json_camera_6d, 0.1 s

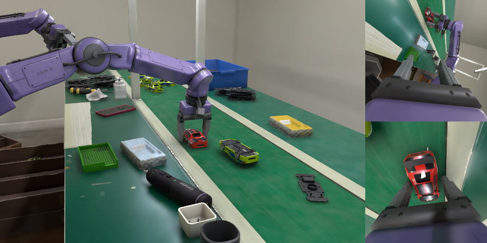R 34 46 1139, -6 87 49, -95 10 -30, 78. L -376 -227 1173, 68 67 -29, 45 -70 -56, 64. Camera 419, -1 -95 -31
{"right": {"position": [0.034, 0.046, 1.139], "rotation": [0.306, 0.480, -0.822, -0.950, 0.099, -0.296], "gripper": 0.078}, "left": {"position": [-0.376, -0.227, 1.173], "rotation": [0.576, -0.253, 0.778, 0.447, -0.699, -0.558], "gripper": 0.064}}

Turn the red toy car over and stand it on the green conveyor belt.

{"right": {"position": [0.034, 0.046, 1.139], "rotation": [0.302, 0.486, -0.820, -0.951, 0.101, -0.291], "gripper": 0.082}, "left": {"position": [-0.376, -0.228, 1.173], "rotation": [0.577, -0.252, 0.777, 0.445, -0.700, -0.558], "gripper": 0.064}}
